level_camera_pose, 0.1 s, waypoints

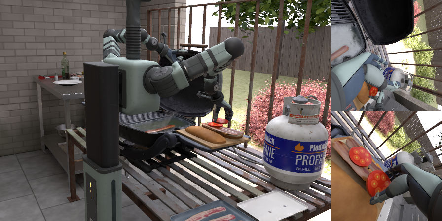R 294 409 1524, 0 100 0, 82 0 57, 70, tips 13 -8 104, 17 76 105, 3 74 105, -10 70 102. L 115 113 1723, 99 -1 -16, -11 -77 -63, 39, tips 12 -4 104, 13 -74 105, 6 -37 62, -8 -34 55. Base. Camera 772, 1 24 97, 100 -2 0
R573602631500600500582500557070t500500500i500500500m500500500r500500500 L529528681599499484489423437039t500500500i500500500m500500500r500500500 B500500500

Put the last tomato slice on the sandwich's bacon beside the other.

R574602631501600500582500557059t500506502i500496500m501495499 Lt500501499m500500499
